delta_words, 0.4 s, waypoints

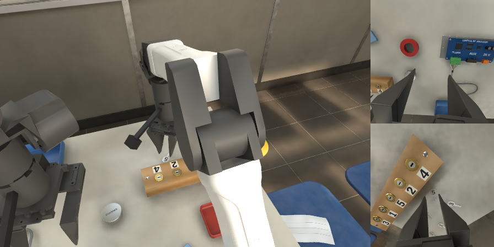R -62 454 385, 3 100 -1, -93 4 36, 29. L -226 385 137, 1 100 1, -98 1 -18, 75. Camera 492, -1 68 73, 100 2 0

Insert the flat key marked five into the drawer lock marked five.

R left 2 down 26 away 1 tipaway 1 ccw 1 tipleft 1
